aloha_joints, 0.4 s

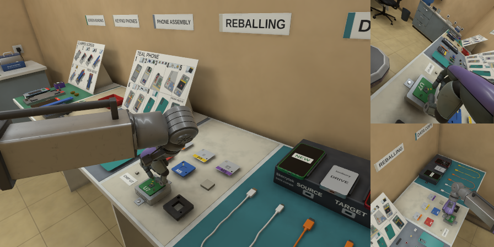R joints 13 85 191 32 -101 -112, 661 -53 42, -2 -3 -100, -19 98 -3, 2, tips 17 33 104, 18 63 105, 6 36 86, -8 32 78, -18 33 70. Torso joints 659. Base. Camera 482 -550 491, 45 76 -47, 84 -54 -8
[0.231, 1.479, 0.191, 0.555, -1.754, -1.960, 0.02, 0.017, 0.033, 0.104, 0.018, 0.063, 0.105, 0.006, 0.036, 0.086, -0.008, 0.032, 0.078, -0.018, 0.033, 0.070, 0.659, 0.000, 0.000, 0.000]

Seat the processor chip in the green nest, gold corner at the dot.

[0.230, 1.456, 0.194, 0.495, -1.817, -1.912, 0.03, 0.018, 0.032, 0.104, 0.018, 0.064, 0.105, 0.006, 0.036, 0.086, -0.008, 0.032, 0.078, -0.018, 0.033, 0.071, 0.659, 0.000, 0.000, 0.000]
